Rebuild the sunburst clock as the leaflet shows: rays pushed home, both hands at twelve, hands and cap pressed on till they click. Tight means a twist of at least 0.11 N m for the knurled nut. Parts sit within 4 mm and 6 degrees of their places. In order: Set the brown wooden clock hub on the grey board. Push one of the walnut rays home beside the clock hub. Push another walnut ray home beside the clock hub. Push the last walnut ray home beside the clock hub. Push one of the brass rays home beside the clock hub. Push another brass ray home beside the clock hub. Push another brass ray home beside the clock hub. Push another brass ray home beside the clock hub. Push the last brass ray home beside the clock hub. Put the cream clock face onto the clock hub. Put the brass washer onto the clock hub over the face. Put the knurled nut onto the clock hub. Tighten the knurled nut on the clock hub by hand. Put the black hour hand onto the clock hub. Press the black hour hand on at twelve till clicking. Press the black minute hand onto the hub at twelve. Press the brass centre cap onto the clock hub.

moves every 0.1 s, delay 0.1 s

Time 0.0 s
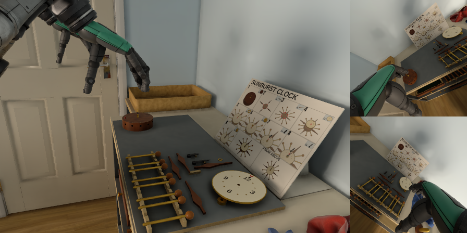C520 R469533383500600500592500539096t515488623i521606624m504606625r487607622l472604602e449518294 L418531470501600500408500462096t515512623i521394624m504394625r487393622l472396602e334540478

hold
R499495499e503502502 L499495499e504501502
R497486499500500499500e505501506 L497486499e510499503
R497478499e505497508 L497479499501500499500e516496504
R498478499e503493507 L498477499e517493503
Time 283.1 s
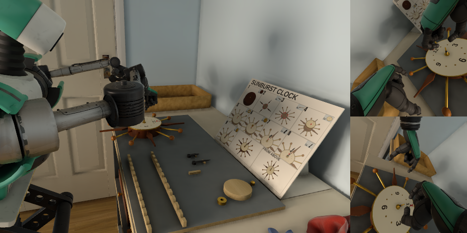C520 R472589503507600503522495597013t517527606i517567608m506543574r490540566l479539559e472546393 L459592541500600500400500496062t515506624i515401625m506457574r490460566l478461560e357557515

R523495463499495501500e529497464
R530499453499494501500e533502454
R533500448499493502500e531501448
R533500446499493502500e526501447
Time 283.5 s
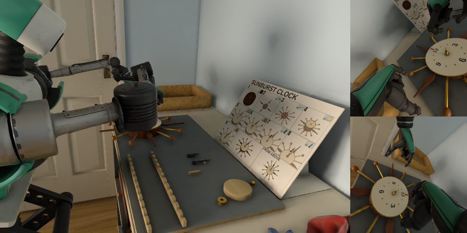C520 R481585487507600503515496599020t517523606i517571608m506543574r490540566l479539559e485545375 L459592541500600500400500496062t515506624i515401625m506457574r490460566l478461560e357557515

R533500446499493502500e521504447
R532501446498493501500e516508449
R533501446498492501500e512509451
R534501447498492502500e508509452
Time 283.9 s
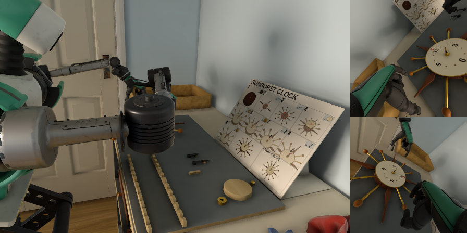C520 R493585468505600503507496600020t517523606i517571608m506543574r490540566l479539559e491546358 L459592541500600500400500496062t515506624i515401625m506457574r490460566l478461560e357557515

R534500447499493502500e504509454
R533500446499493502500e501509456
R533500446499493501500e498507458
R533501446498492501500
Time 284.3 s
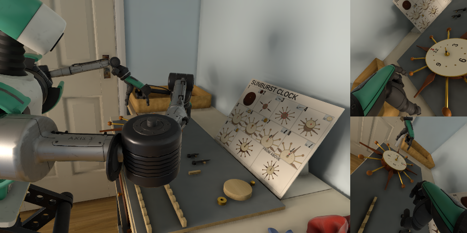C520 R506585446504600503497497600020t517523606i517571608m506543574r490540566l479539559e493550339 L459591541500600500400500496062t515506624i515401625m506457574r490460566l478461560e357557515

R534500446498493501500
R534500446498493502500
R533500447499493502500
R533500447499493501500e494501477
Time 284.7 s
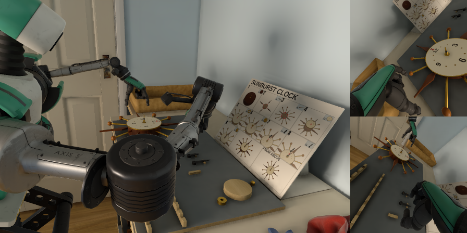C520 R519585424502600502487499599020t517523606i517571608m506543574r490540566l479539559e490553325 L459592541500600500400500496062t515506624i515401625m506457574r490460566l478461560e357557515

R533501446498493501500e495499481
R534500446498493501500e496498486
R532503449499493501500e497500491
R527514457499494501500
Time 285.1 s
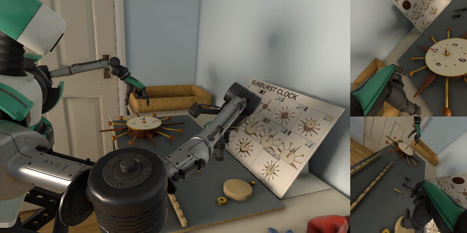C520 R532586402501600501477500597020t517523606i517571608m506543574r490540566l479539559e488553317 L459592541500600500400500496062t515506624i515401625m506457574r490460566l478461560e357557515

R520528466499495501500
R511539481
R504541493499499500500
R500534499
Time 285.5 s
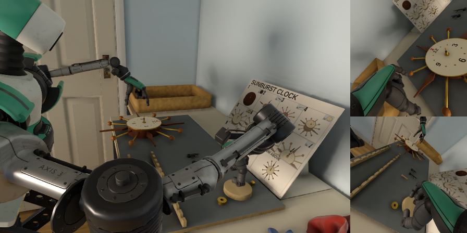C520 R540597388500600500470499596020t517523606i517571608m506543574r490540566l479539559e486558315 L459592541500600500400500496062t515506624i515401625m506457574r490460566l478461560e357557515

R500523500
R500511500
hold
hold
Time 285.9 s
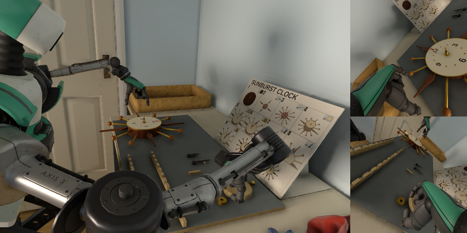C520 R540606388500600500470500596020t517523606i517571608m506543574r490540566l479539559e486561315 L459592541500600500400500496062t515506624i515401625m506457574r490460566l478461560e357557515

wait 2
R495505500
R490510501e497501492
R489514501
R493513500
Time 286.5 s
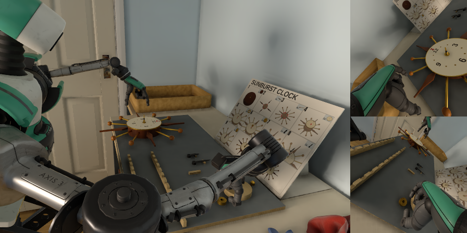C520 R538608388500600500470500596020t517523606i517571608m506543574r490540566l479539559e485561313 L459592541500600500400500496062t515506624i515401625m506457574r490460566l478461560e357557515

R496512500
R498510500
R499506500
hold
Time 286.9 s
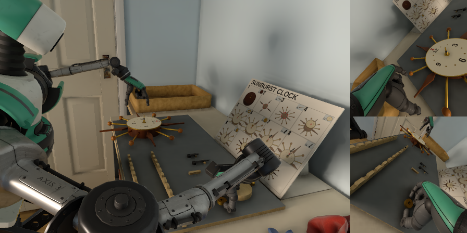C520 R537613388500600500471500596020t517523606i517571608m506543574r490540566l479539559e484563312 L459592541500600500400500496062t515506624i515401625m506457574r490460566l478461560e357557515

Ri500501500
hold
R500502499t500503500i500498501
Rt501505500i501496501
hold
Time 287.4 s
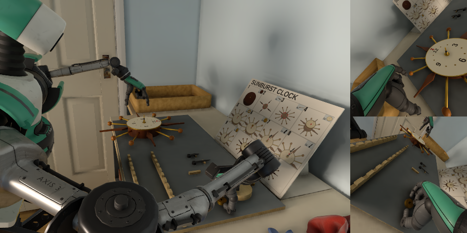C520 R537613389500600500471500596017t517525606i517570607m506543574r490540566l479539559e484563312 L459592541500600500400500496062t515506624i515401625m506457574r490460566l478461560e357557515

Ri501495501
Rt500502500i500495501
hold
Rt500502500i500495500
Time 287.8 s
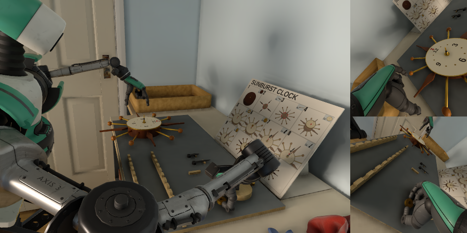C520 R536613389500600500471500596012t517528607i517567608m506543574r490540566l479539559e484563312 L459592541500600500400500496062t515506624i515401625m506457574r490460566l478461560e357557515

Rt500502500i500495500
Rt500503500
Rt500499499i500499499
Rt500501498i500496498m500500498r500501498l500500499
Rt500504497i501494497m500500497r500500497l500500497
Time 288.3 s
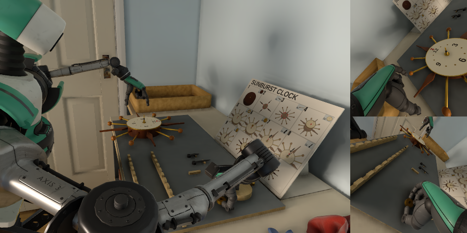C520 R536613389500600500471500596010t517529606i518565607m506543574r490540566l479539559e484563312 L459592541500600500400500496062t515506624i515401625m506457574r490460566l478461560e357557515

Rm500500497l501500497
R500497499t501505499i501494499m500500497r500500497
R500493499m500500497r500500497l501501497
R501487500i501493498m500500497
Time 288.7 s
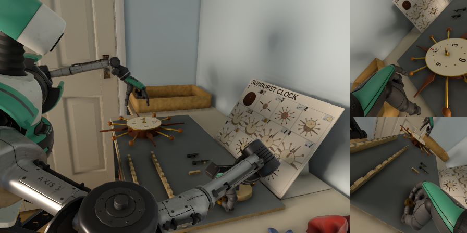C520 R536613388500600500471500596009t518530606i518564607m506543570r490540562l479539556e484563312 L459592541500600500400500496062t515506624i515401625m506457574r490460566l478461560e357557515

R500485500t500506498m500500497r500500497
R500484500i501493497m500500497r500501497l500500498
R500485500
R500489500m500500497r500501498l500500498
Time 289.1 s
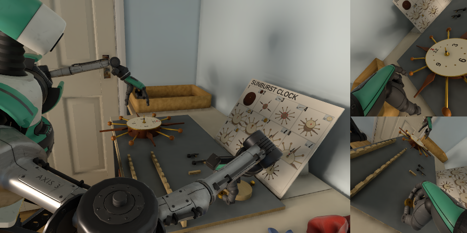C520 R537607388500600500470500596009t518530606i518564608m506543567r490540559l479540553e485561312 L459592541500600500400500496062t515506624i515401625m506457574r490460566l478461560e357557515

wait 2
Rm500501498r500501499l500501499
hold
R500500500
Rm500501500r499501499l500501499
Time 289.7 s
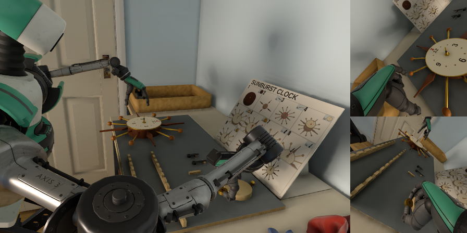C520 R537605388500600500470500596009t518530606i518564608m506544563r490542557l478541551e485560312 L459592541500600500400500496062t515506624i515401625m506457574r490460566l478461560e357557515

hold
R500498500
R498491501500499500500
R496484504500497500500
R491483509500487500500
R486486514500476500500e509493521
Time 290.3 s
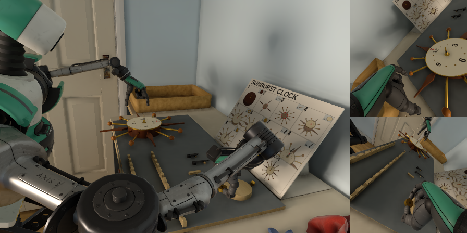C520 R536602389500600500469500595010t518530606i518564608m506545563r490542556l478542551e485560312 L459592541500600500400500496062t515506624i515401625m506457574r490460566l478461560e357557515

R482489518500469500500e511493529
R480490520500467500500e510494532
R478491521500467501500e509496534
R478491521500467501500e508495536
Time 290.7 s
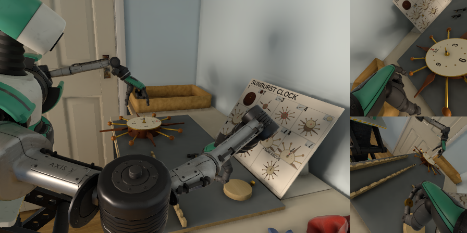C520 R529597396501600500435500576010t518530606i518564608m506545563r490542556l478542551e489557322 L459592541500600500400500496062t515506624i515401625m506457574r490460566l478461560e357557515

R479491521500466501500
R479490521500466500500
R479491521499467500500
R479491521499467500500e501484535
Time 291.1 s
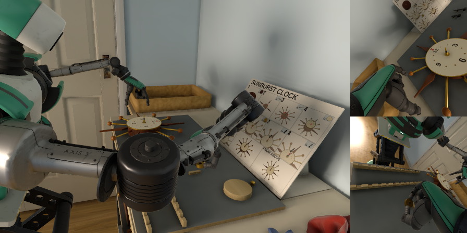C520 R520593405500600500405500532010t518530606i518564608m506545563r490542556l478542551e492555340 L459592541500600500400500496062t515506624i515401625m506457574r490460566l478461560e357557515

R478491521500467501500e500475534
R479490520500467500500e498471534
R479490520500467500500e494472533
R479491520500467500500e492472535
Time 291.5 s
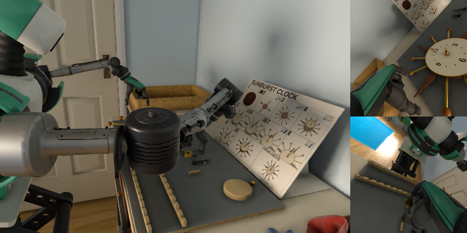C520 R512590413500600500400500491010t518530606i518564608m506545563r490542556l478542551e492547351 L459592541500600500400500496062t515506624i515401625m506457574r490460566l478461560e357557515

R479491521500467500500e488470534
R479491521500467500500e485468536
R480490520500468500500e482469533
R481491517500471500500e482473529
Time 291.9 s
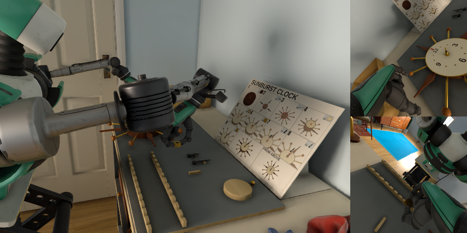C520 R504587422500600500415500447010t518530606i518564608m506545563r490542556l478542551e488535365 L459592541500600500400500496062t515506624i515401625m506457574r490460566l478461560e357557515

R486493513500478501500e485482521
R491496509500485501500e489489515
R496498504500493500500
hold
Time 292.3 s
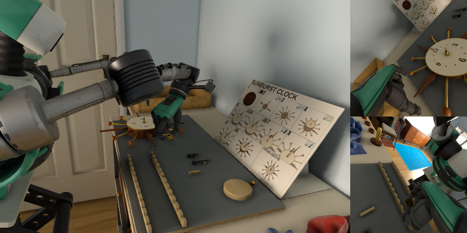C520 R498584428500600500437500422010t518530606i518564608m506545563r490542556l478542551e482527374 L459592541500600500400500496062t515506624i515401625m506457574r490460566l478461560e357557515

R500500500500500500500
R500500500
hold
hold
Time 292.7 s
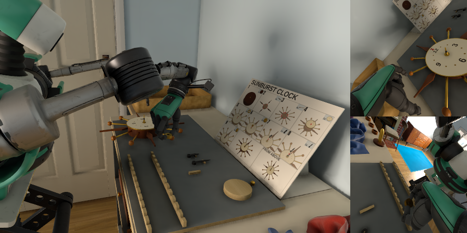C520 R498584428500600500439500421010t518530606i518564608m506545563r490542556l478542551e482526375 L459592541500600500400500496062t515506624i515401625m506457574r490460566l478461560e357557515

B500504500
B500510500
B499519500
B499527500
B498535500
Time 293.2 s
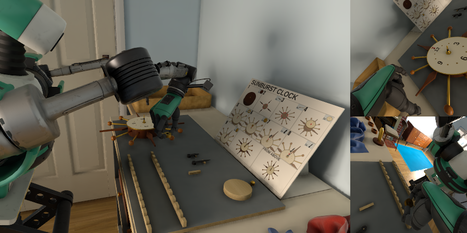C520 R497584431500600500439500421010t518530606i518564608m506545563r490542556l478542551e480526378 L458591544500600500400500496062t515506624i515401625m506457574r490460566l478461560e356557518

B498541500
B498547499
B498551499
B497555500
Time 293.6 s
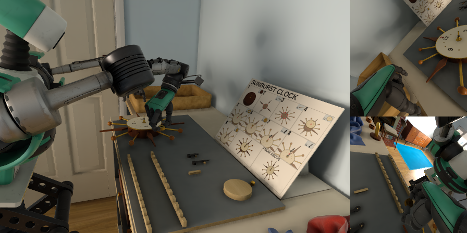C520 R491584446500600500438500421010t518530606i518564608m506545563r490542556l478542551e475526393 L453591560500600500400500496062t515506624i515401625m506457574r490460566l478461560e350557534

B497557500
B497558500
Rt499505499i501492496r500501500 B497558500
B498557500
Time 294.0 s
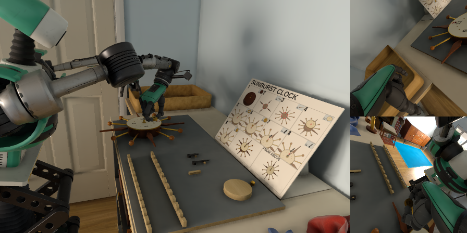C520 R482584471500600500438500421010t518530606i518564608m506545563r490542556l478542551e465526420 L444592584500600500400500496062t515506624i515401625m506457574r490460566l478461560e340557561

B498553500
B498549500
B498544500
B498538500
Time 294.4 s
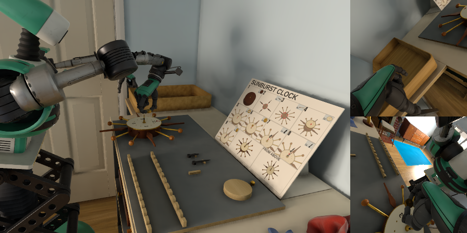C520 R476584489500600499438499421010t517529607i518563608m506545563r490543556l478542551e459526435 L437592602500600500400500496062t515506624i515401625m506457574r490460566l478461560e335557576

B498531500
B499524500
B500516500
hold
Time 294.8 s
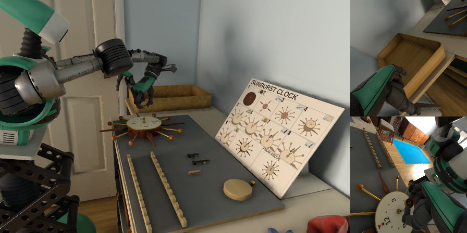C520 R471584502500600499438500421010t517529607i518563608m506545563r490543556l478542551e455526448 L433592615500600500400500496062t515506624i515401625m506457574r490460566l478461560e330557588

hold
hold
hold
hold
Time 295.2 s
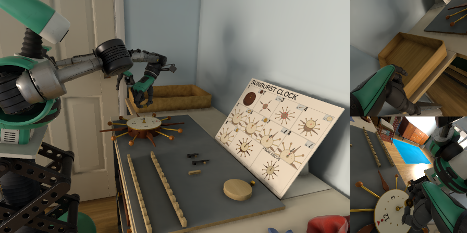C520 R471584503500600500438500421010t517529607i518563608m506545563r490543556l478542551e454526450 L432591616500600500400500496062t515506624i515401625m506457574r490460566l478461560e330557590

hold
hold
hold
R499504500
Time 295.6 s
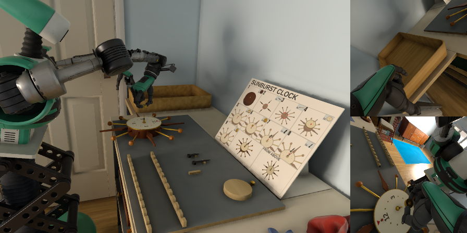C520 R470584503500600500438500421010t517529607i518563608m506545563r490543556l478542551e454526450 L432592616500600500400500496062t515506624i515401625m506457574r490460566l478461560e330557590

R499509501
R499512501e504511500
R499510500e505512499
R499505500
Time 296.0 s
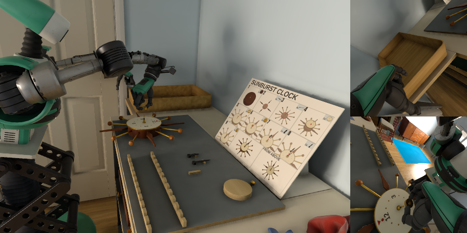C520 R470588503500600500438500421010t517529607i518563608m506545563r490543556l478542551e456530449 L432592616500600500400500496062t515506624i515401625m506457574r490460566l478461560e330557590

R499501500
hold
hold
hold
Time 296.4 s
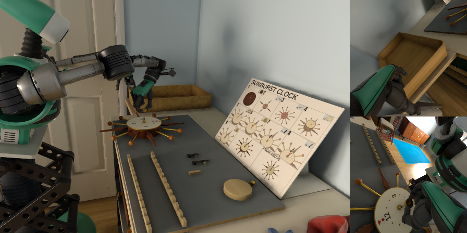C520 R470589503500600500438500421010t517529607i518563608m506545563r490543556l478542551e456530449 L432592616500600500400500496062t515506624i515401625m506457574r490460566l478461560e330557590

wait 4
R500499501
hold
hold
Rt501506498
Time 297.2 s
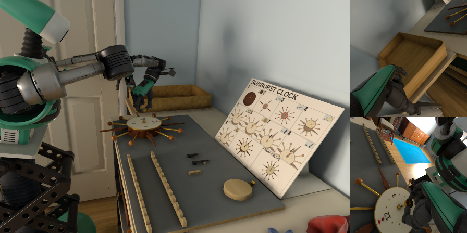C520 R470589504500600500438500421010t517529607i518563608m506545563r490543556l478542551e456530450 L432592616500600500400500496062t515506624i515401625m506457574r490460566l478461560e330557590

R500503500
R500508500
R500512500e503511498
R500512500e503511498
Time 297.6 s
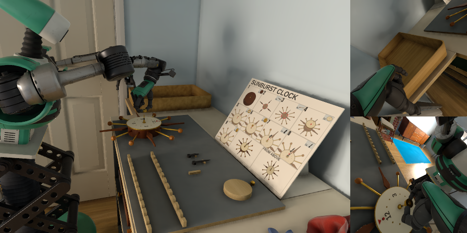C520 R470591504500600500438500421010t518529607i518563608m506545563r490543556l478542551e456533450 L432592616500600500400500496062t515506624i515401625m506457574r490460566l478461560e330557590

R500511500e503511499
R500511500e502510499
R500511500e502511497
R500510499e502510498
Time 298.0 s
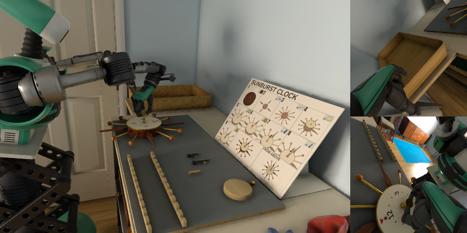C520 R470595504500600500438500421010t518529607i518563608m506545563r490543556l478542551e457536450 L432592616500600500400500496062t515506624i515401625m506457574r490460566l478461560e330557590

R500508499e502508499
hold
hold
hold
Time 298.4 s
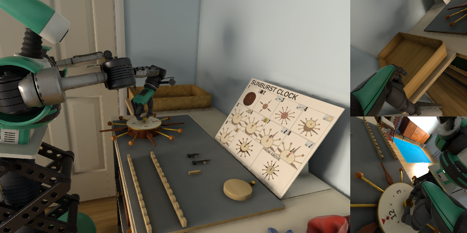C520 R470598504500600500438500421010t518529607i518563608m506545563r490543556l478542551e458539449 L432592616500600500400500496062t515506624i515401625m506457574r490460566l478461560e330557590

R499499500
hold
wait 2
R500502500
R499503499e502507499
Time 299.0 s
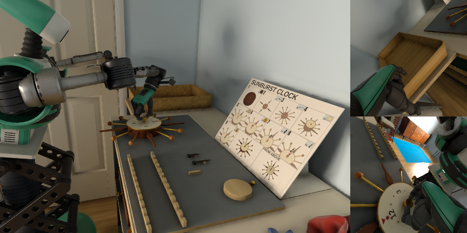C520 R470598504500600500438500421010t518529607i518563608m506545563r490543556l478542551e458539449 L432592616500600500400500496062t515506624i515401625m506457574r490460566l478461560e330557590

R499505499e502509498
R500505499e502508498
R500506500
R500505500
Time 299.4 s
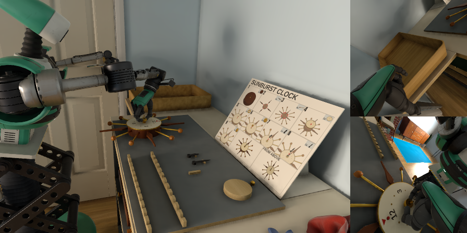C520 R470600503500600500438500421010t518529607i518563608m506545563r490543556l478542551e458542449 L432592616500600500400500496062t515506624i515401625m506457574r490460566l478461560e330557590

hold
R499501500
hold
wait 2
R500501500500510500500t500508497i502492496
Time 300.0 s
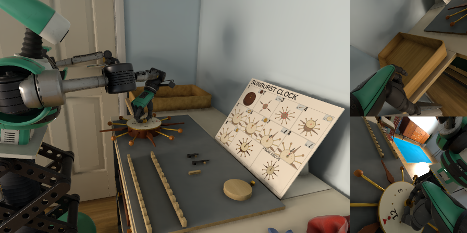C520 R470601504500600500438500421010t518529607i518563607m506545563r490543556l478542551e458543449 L432592616500600500400500496062t515506624i515401625m506457574r490460566l478461560e330557590

R500501501500522500500i502491496
R500502501501537500500t500509497e507504483
R501502500501548499500
R502502500500554499500
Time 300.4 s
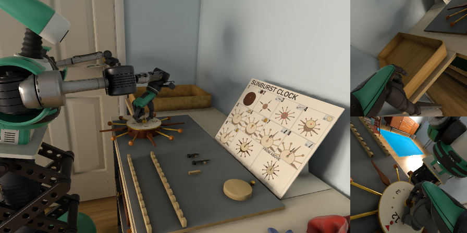C520 R470601504500600500419500441010t518529607i518563607m506545563r490543556l478542551e460544446 L432592616500600500400500496062t515506624i515401625m506457574r490460566l478461560e330557590

R502502500500555500500e513501456
R502502500501555500500
R502502499501555500500
R503502499501555500500e505495447
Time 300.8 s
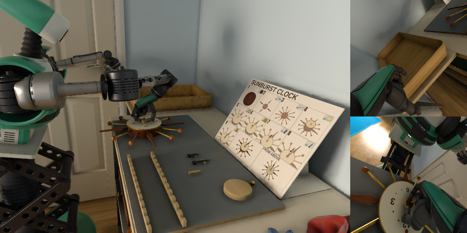C520 R470601504501600500401501512010t518529607i519563607m506545563r490543556l478542551e464544429 L432592616500600500400500496062t515506624i515401625m506457574r490460566l478461560e330557590

R503502498500555500500
R502502498501555500500e496483451
R502502498501555500500
R502502497501552500500e490469469
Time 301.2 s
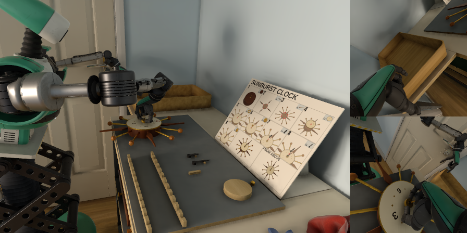C520 R471601504501600499437501577010t518529607i518563607m506545563r490543556l478542551e465540409 L432592616500600500400500496062t515506624i515401625m506457574r490460566l478461560e330557590

R502502497501548500500
R502501497501541500500e486455495
R501501498501533500500
R501501498500528500500e480447521
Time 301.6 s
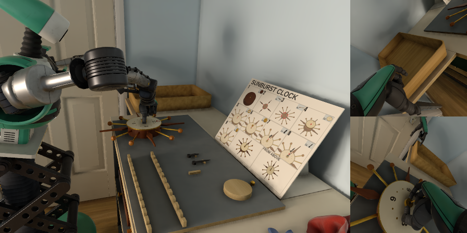C520 R471601504500600501504499600009t518530607i518564608m506545563r490543556l478542551e458521402 L432592616500600500400500496062t515506624i515401625m506457574r490460566l478461560e330557590

R501501498499526500500
R501500497499526500500e477457529
R501501497499526500500e489481515
R501501498500527500500e502503501
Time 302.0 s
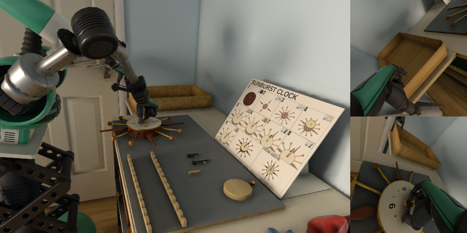C520 R471601503500600500535500594009t518530607i518564608m506545563r490543556l478542551e452506411 L432592616500600500400500496062t515506624i515401625m506457574r490460566l478461560e330557590

R501501498500527499500e511516495
R501501498500532499500e512518500
R500501498500542500500
R500500499500550500500e500500534
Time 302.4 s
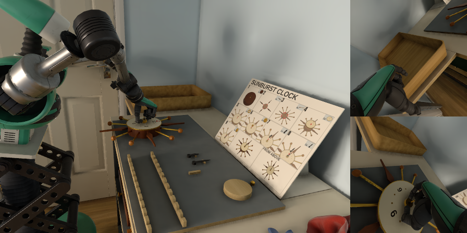C520 R471601503500600500568500573009t518530607i519564608m506545563r490543556l478542551e454510411 L432591616500600500400500496062t515506624i515401625m506457574r490460566l478461560e330557590

R499500499500554499500
R499500499500554499500e502511543
R499500500500554500500e513534535
R499500499500554500500e513539532
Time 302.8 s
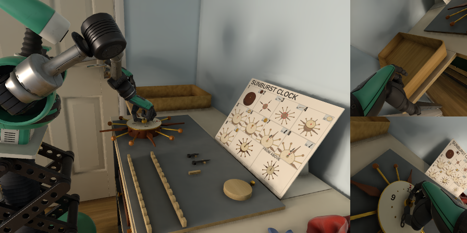C520 R471601503501600501600499500010t518530607i518563608m506545563r490543556l478542551e456515429 L432592616500600500400500496062t515506624i515401625m506457574r490460566l478461560e330557590

R499500499500555500500
R498500500499555500500e495517538
R498500501499554501500e492513535
R498500501500549500500
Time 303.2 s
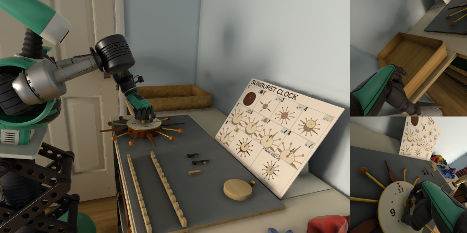C520 R470601503501600500578500437010t518529607i518563608m506545563r490543556l478542551e457523440 L432592616500600500400500496062t515506624i515401625m506457574r490460566l478461560e330557590

R498500501500539500500e501524515
R499500501500529500500
R499500500500525500500
R498501500500523500500e489488514
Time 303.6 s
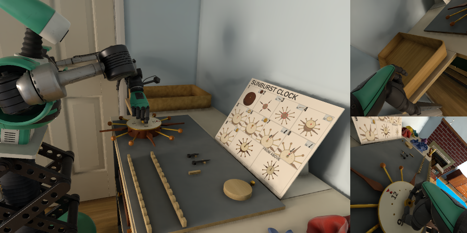C520 R470601503500600500531500405010t518530607i518563608m506545563r490543556l478542551e457531448 L432592616500600500400500496062t515506624i515401625m506457574r490460566l478461560e330557590

R499501500500524501500e473464524 Le500501500
R499499501501525500500e465459529
R500499501501518499500e474476521
hold
